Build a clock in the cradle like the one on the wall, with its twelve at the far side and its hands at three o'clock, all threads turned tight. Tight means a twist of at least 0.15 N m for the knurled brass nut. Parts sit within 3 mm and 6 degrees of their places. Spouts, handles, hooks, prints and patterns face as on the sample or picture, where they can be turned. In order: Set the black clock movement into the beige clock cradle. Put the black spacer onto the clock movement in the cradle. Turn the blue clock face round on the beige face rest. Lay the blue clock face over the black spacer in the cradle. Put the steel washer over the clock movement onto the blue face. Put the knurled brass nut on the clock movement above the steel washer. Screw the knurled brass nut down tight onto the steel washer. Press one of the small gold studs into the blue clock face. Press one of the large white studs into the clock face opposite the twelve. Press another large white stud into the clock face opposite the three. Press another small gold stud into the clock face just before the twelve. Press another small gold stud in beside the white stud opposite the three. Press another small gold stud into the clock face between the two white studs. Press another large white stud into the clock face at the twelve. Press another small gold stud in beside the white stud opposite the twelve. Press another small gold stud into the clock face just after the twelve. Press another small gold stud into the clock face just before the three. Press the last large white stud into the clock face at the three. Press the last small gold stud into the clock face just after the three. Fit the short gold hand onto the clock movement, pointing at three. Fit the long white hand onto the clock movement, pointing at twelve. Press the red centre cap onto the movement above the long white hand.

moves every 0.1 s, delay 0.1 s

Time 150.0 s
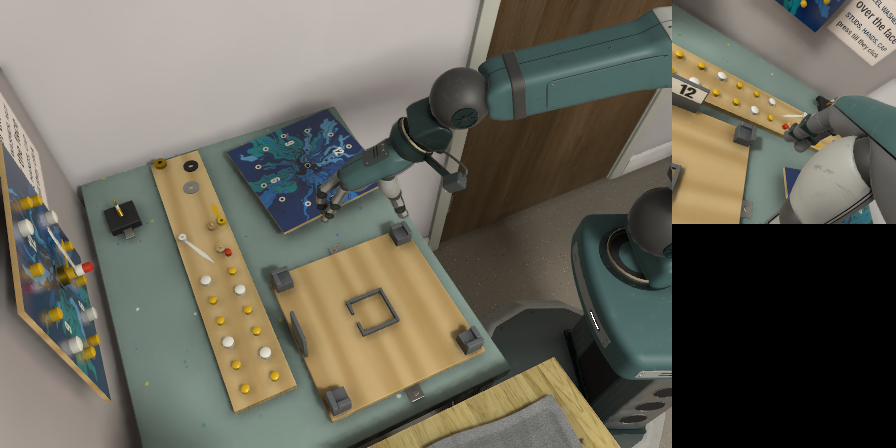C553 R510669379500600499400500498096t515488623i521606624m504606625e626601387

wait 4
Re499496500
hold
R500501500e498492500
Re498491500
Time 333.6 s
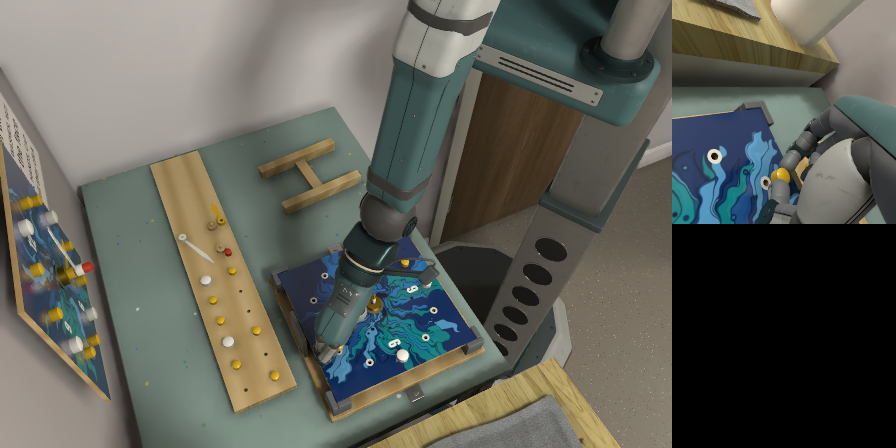C553 R500700338492600500442495418002t518534606i518559608m507543568e537566387

R500507500t500501500m500500501
R500504500t500501500i500499500
R500502500t500499500i500501500m500500499
R500499500t500497500i500503500m500500499
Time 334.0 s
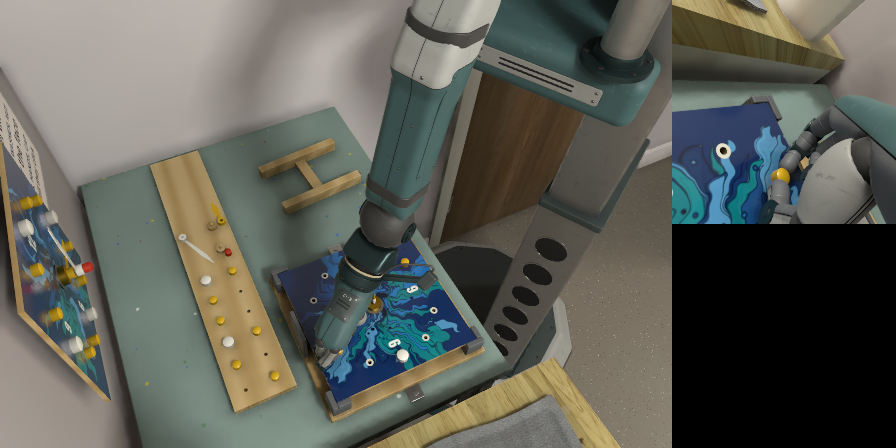C553 R500703337492600500442495418003t518533606i518559608m507543568e537568386

R500497501
R500494501
R500492500500501499500t500505500i500495500m500500507
R499493500500505495500t500505500
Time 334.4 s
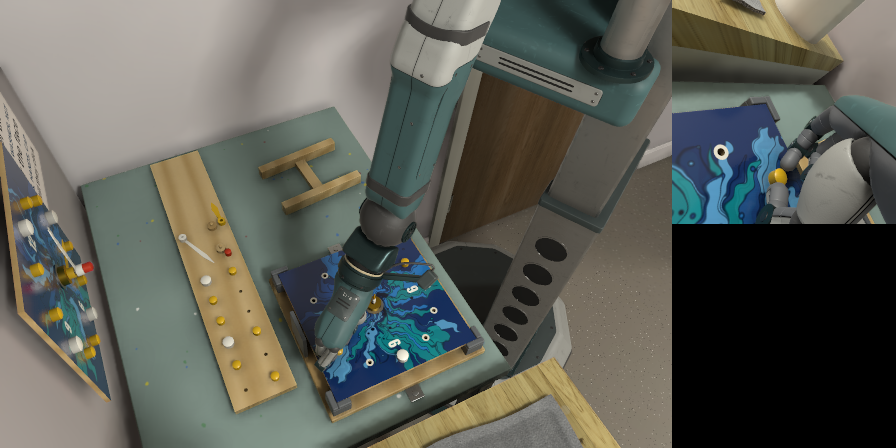C553 R500702337492600500442495418007t518531606i518562608m507543568e537567386

R499496500500508492500i500495500
R499499500500506494500t500502500i501495500
Rt500502500i501495500
Rt500502500i501495500
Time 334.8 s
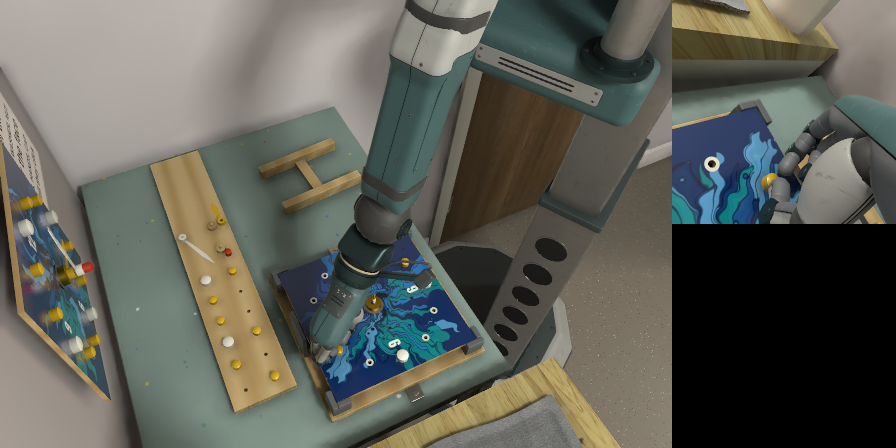C553 R500700337500600500436500423000t518536607i519556608m507543574e537565387

Rt500503500
Rt500503500
R500504500t500504500
R500509500t500505499
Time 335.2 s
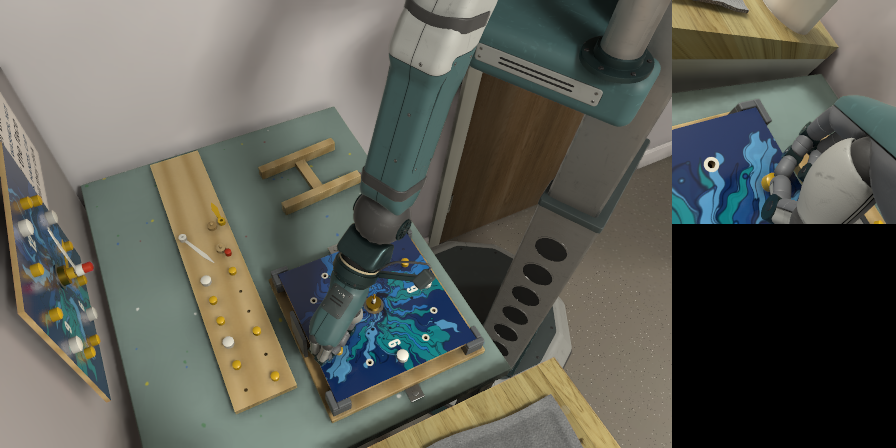C553 R500700337500600500436500424000t518538607i519551608m507543574e537565387

R500511500t500501499i500498499
R501513501t501504498i501495498m500500498
R500513501t501507496i501493496m500500497
Rt501508497i501492497m500500497
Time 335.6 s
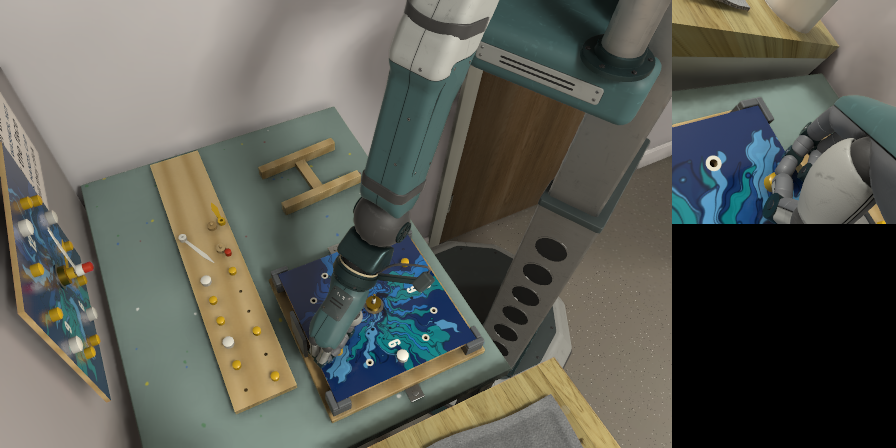C553 R499701337500600499435499424000t517539605i520551606m507543574e536567386

Rm500500497
Rm500500497
R501510502t502508498i501493498
R501503502t502505499i500498499m499500500
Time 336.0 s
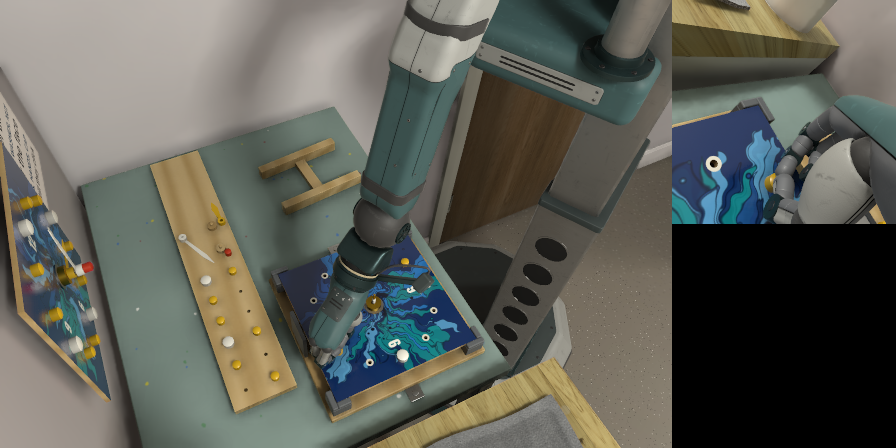C553 R499702337500600499435499424000t517539604i520550605m507543570e536568386

R500494502t501499501i499505501m500500502
R494486502500501500500t501490503i498515502m500501504
R486480501499502501500t500489503
R476480499499503501500t500491502i499510501m500500502
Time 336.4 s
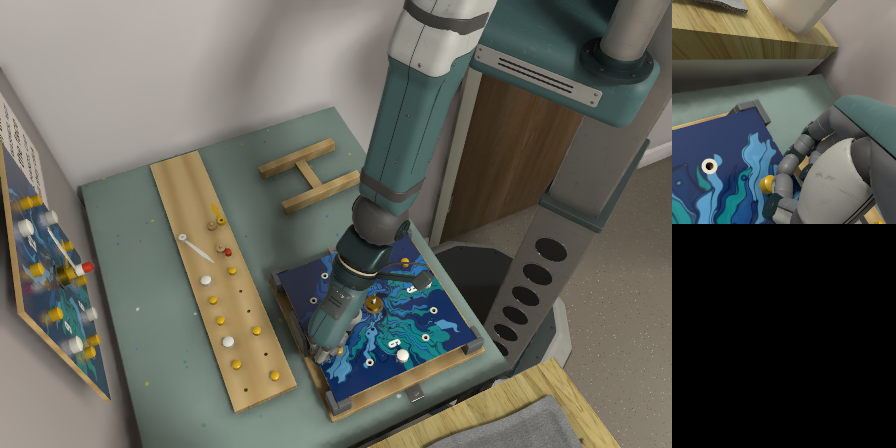C553 R499699337500600500435500424000t517537606i519556607m507544571e536565387

R466483497499504501500t500496499m500500502
R458490497499505501500
R454497498499506501500
R454507499499505501500
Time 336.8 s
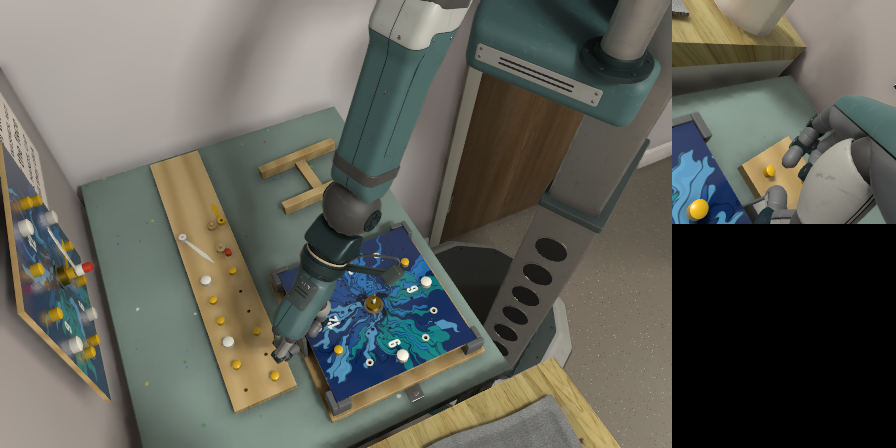C553 R485692336499600499431498428011t517529606i518565608m507544574e533563391

R456514498499505501500
R461523499499504501500
R469528499499503501500
R479527500499502501500
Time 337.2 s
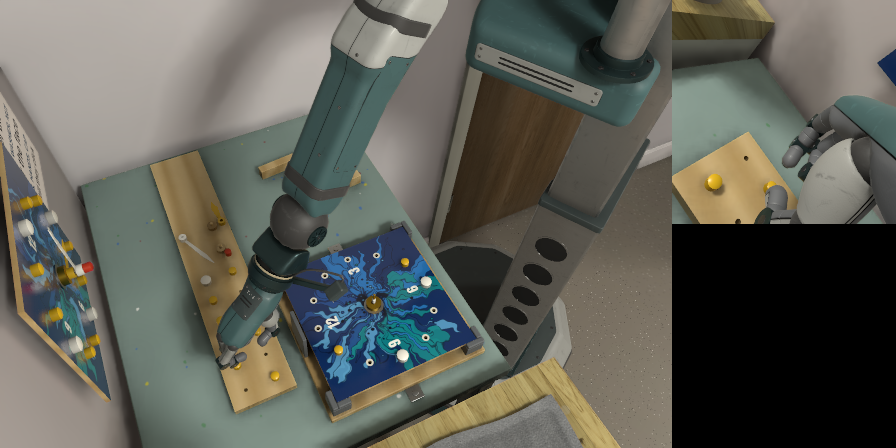C553 R466698334498600498425497433011t517528606i518566608m507544574e527576393

R488521500
R495512501
hold
hold
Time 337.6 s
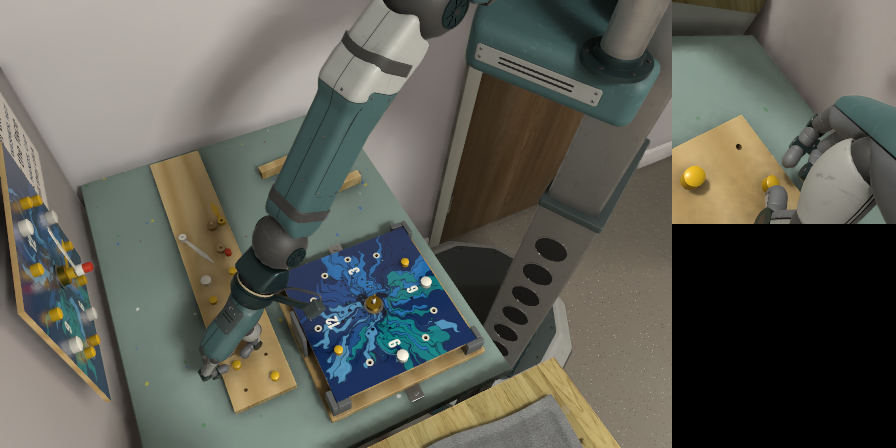C553 R460707334497600498424496435011t517528606i518566608m507544574e525589394

hold
R500504500
R500508500t500501500
R500509500t500502500i500497499m500499499
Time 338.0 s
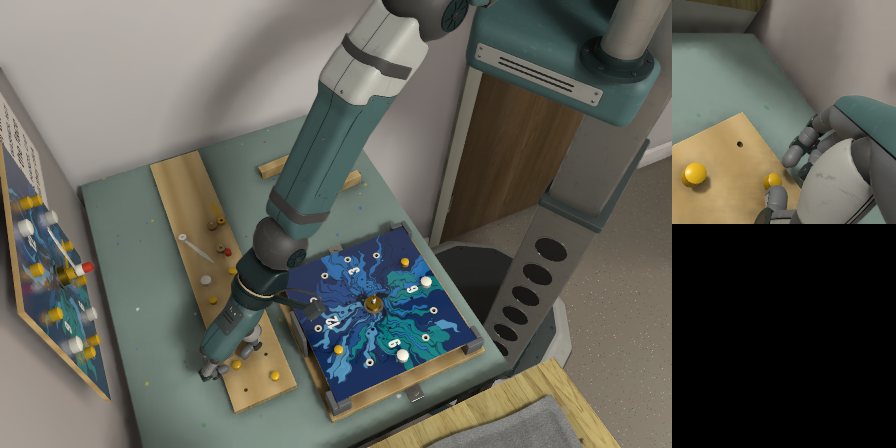C553 R460708334497600497424496435011t517528606i518566608m507544574e525589395

R500507500i500497500m500499500
R500504500i500498499
Ri500500501
Rt500501500i500498500m500500499
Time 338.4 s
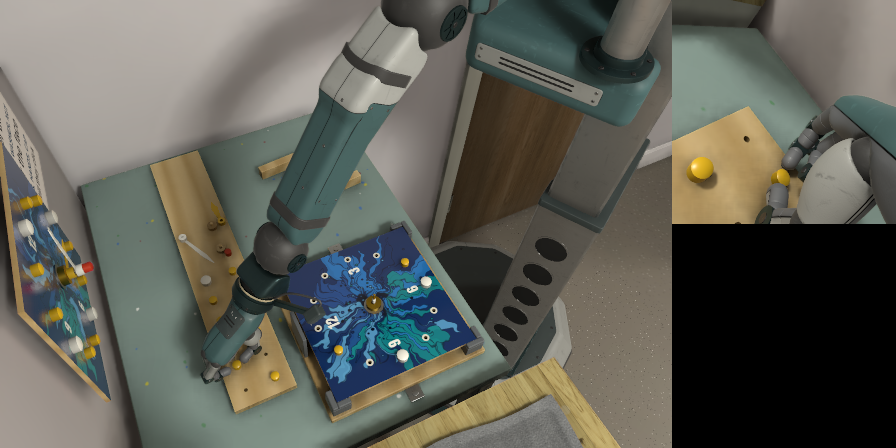C553 R460710334497600497424496435008t517530606i518563607m507543574e525592395

Rt501503499i501496499m500500497
R500502500500500500500t501505498i501494497
Rt501505499i501495498m500500497
Rt500504499m500500497
Rm500500497
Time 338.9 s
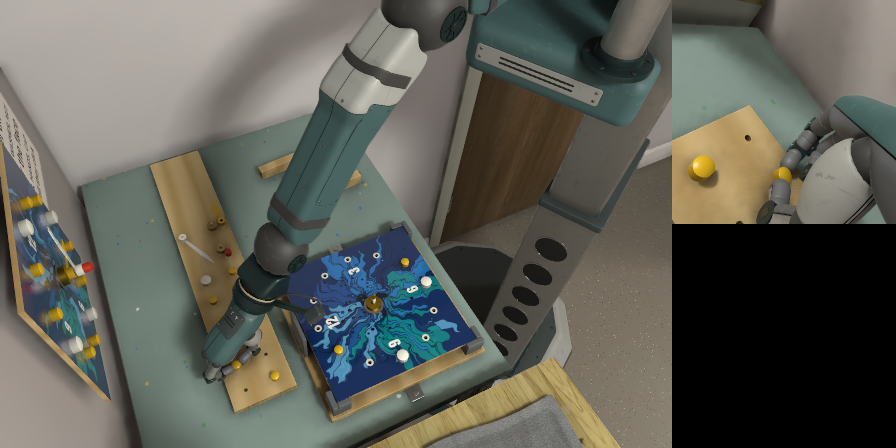C553 R460710334497600497424496435002t518534604i519559606m507543571e525593395

Rt500504499i500496499m500500497
Rm500500497
Rm500500497
Rm500500497
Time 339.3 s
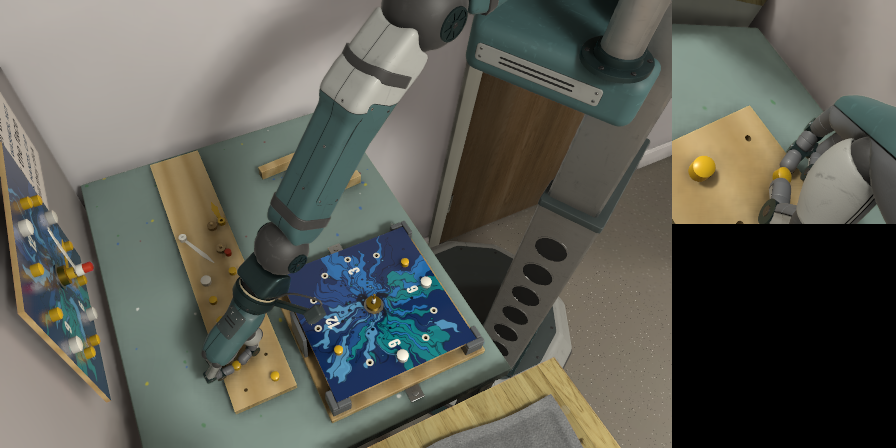C553 R460710334497600497424496435002t518534605i518559607m507543567e525593395

R500499500t500503499i500497499
R500496500t500502500i500498500m500501498
R500490500t500500501i500499500m500501500
R501484501m500501502
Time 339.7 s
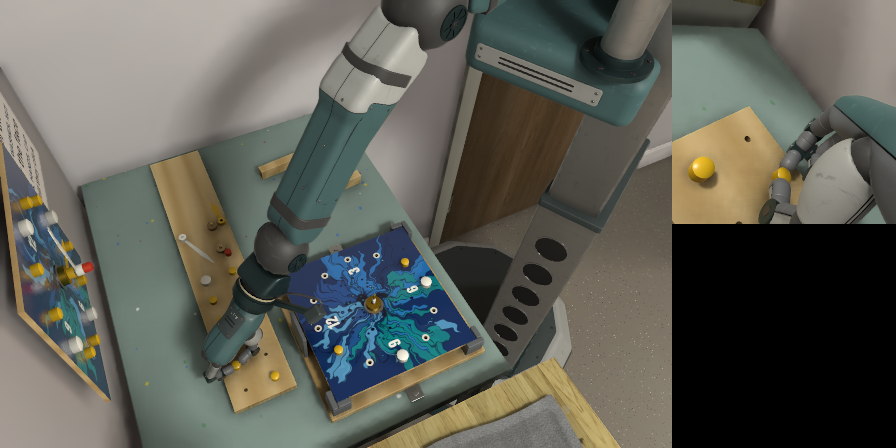C553 R460710334497600497424496435002t518534605i518559607m507543564e525592395

R506478500500499500500m500500504
R515474500500498500500t500501499
R529471499500497500500
R541472498500495500500
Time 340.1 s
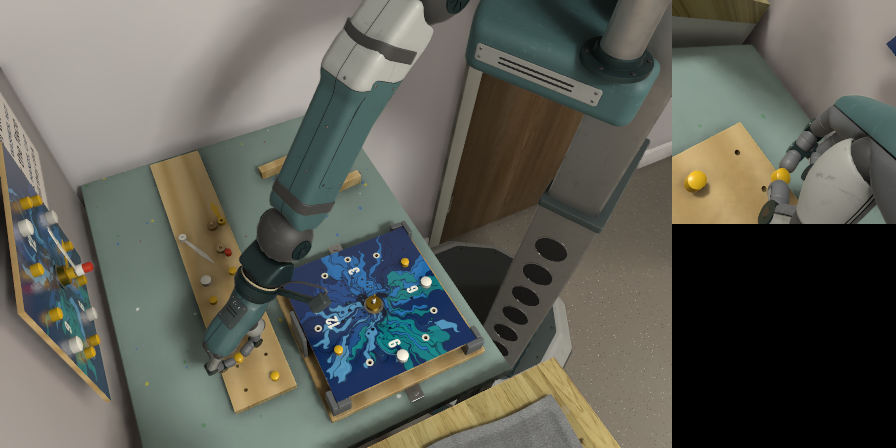C553 R463701334497600497425496434003t517533606i518559608m507544567e526581394

R549478498500494500500
R553485498500493499500
R555493497501493499500t500502499i500498499m500500501
R556501496500492499500
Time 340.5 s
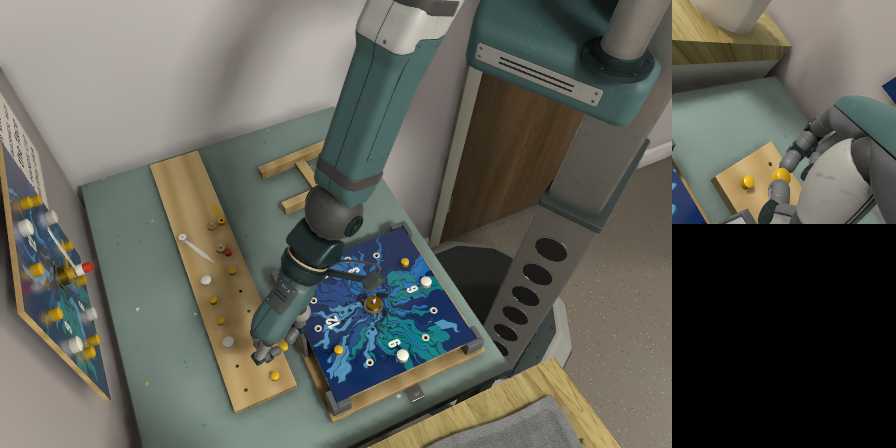C553 R483691334496600496431495428003t517534606i518559608m507544568e533564391

R555509497500492500500
R550515497500492499500
R538518497500494499500
R525518498500496499500
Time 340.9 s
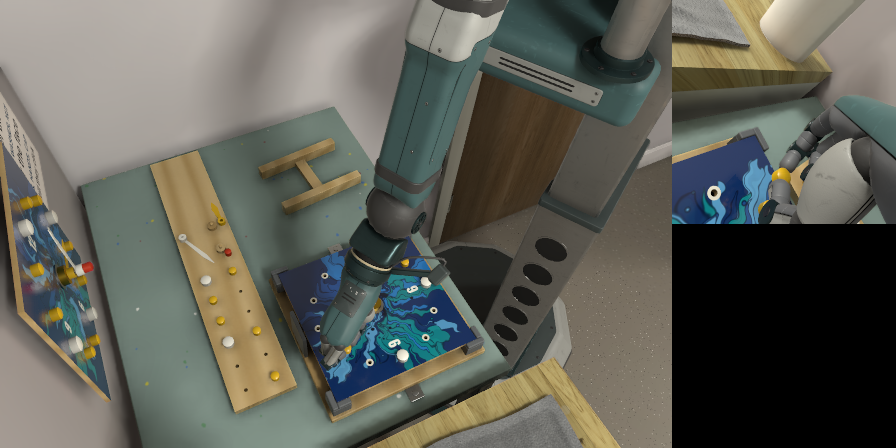C553 R505694333497600496440495420003t517534606i518559608m507544568e540561386

R512511499
hold
hold
hold
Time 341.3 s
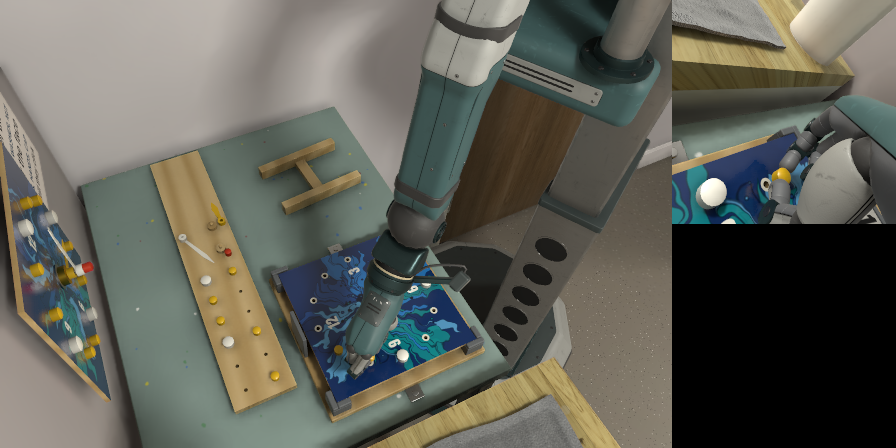C553 R512699333498600496442496418003t517534606i518559608m507544568e542564383

R501504500
R501508500
R500509500
R500507500t500501500
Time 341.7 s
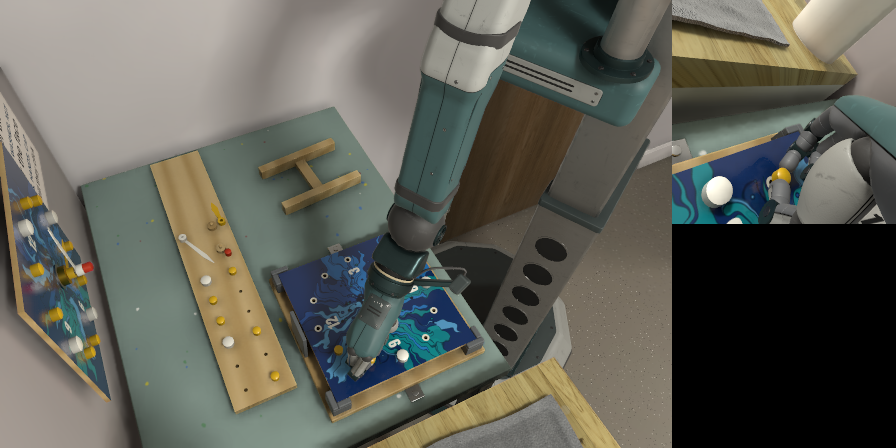C553 R512701333498600496442496418003t517534606i518559608m507544568e542566382

R500504500i500499500
Rt500499500i500501500
R500499500t500497501i500503500
R500497500
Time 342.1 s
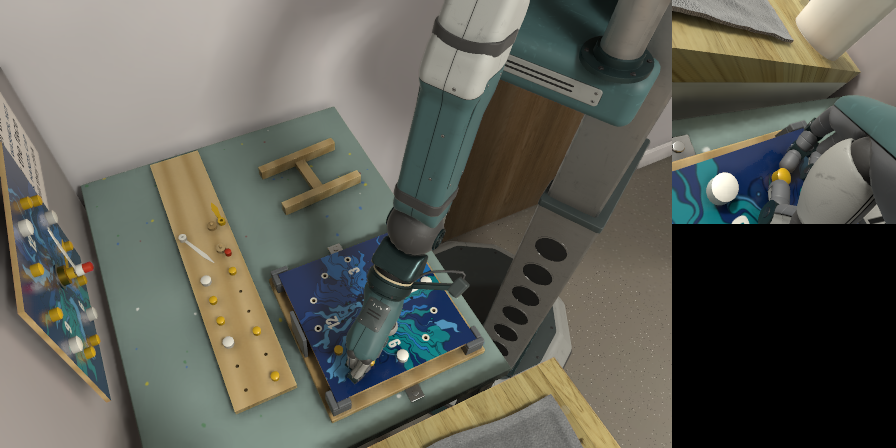C553 R512703333498600496442496418004t517533606i518560608m507544568e542568382

R500494500t500498500
R500492500t500505500i500495500m499500506
R499493500502500499500i500495500
R498496500504500498500i500495500
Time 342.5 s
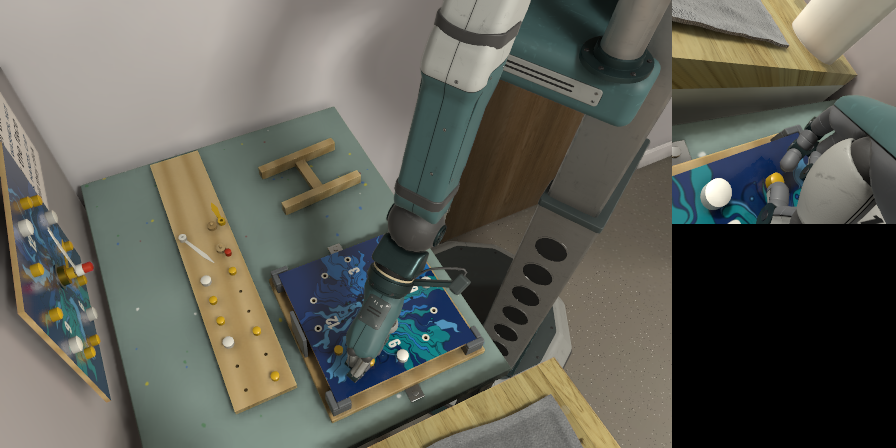C553 R512700333498600497442496418003t517533607i518559608m506543572e542566382

R499498500503500498500i501495500
Ri500495500
Rt500501500i500495500
Rt500499499i500498499
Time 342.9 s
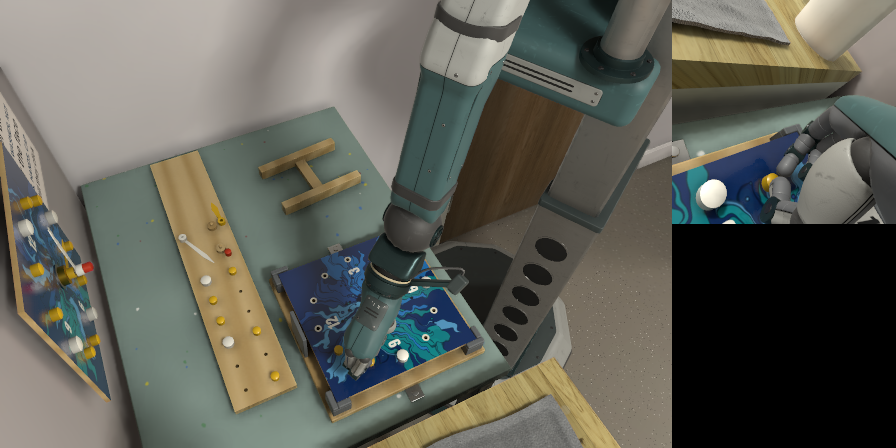C553 R512700333500600500442500418000t517537607i519554608m506544574e542564383

Rt500503499i500497499
R500505500t500504500
R500509500i500498500
R500510500t500504500
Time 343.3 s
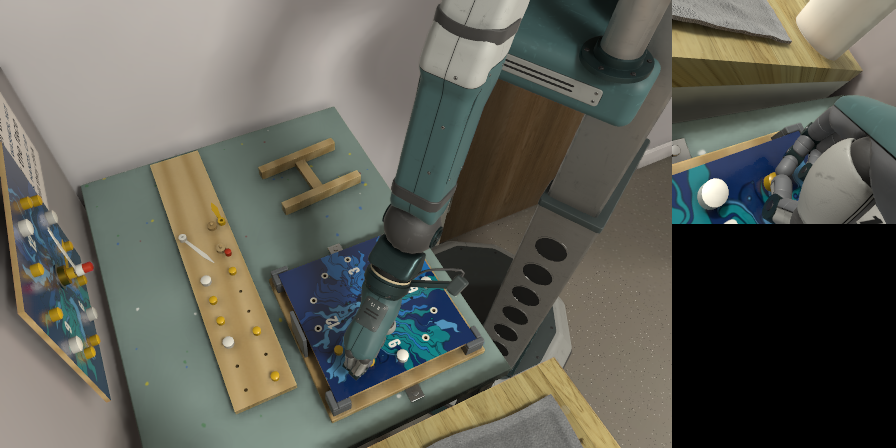C553 R512701333500600500442500418000t517539606i519551607m506544574e542565383

R500513501t501500500i500499500
R500513501t501503498i501496498m500500498
Rt502507497i501494497m500500497
Ri501493498m500500497
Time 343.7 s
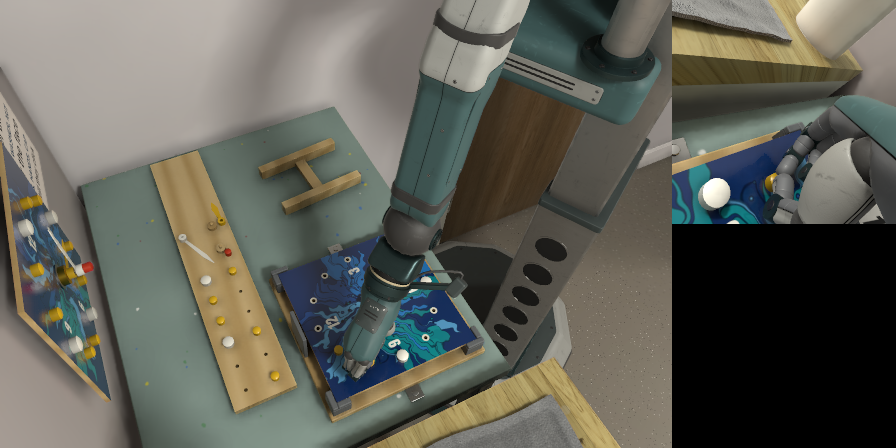C553 R511702333500600499442499418000t517539604i520551605m506544573e542566382

Rm500500497
Rm500500497
R501506502t502507499i501496499
R501498502t501501501i499502501m500500501
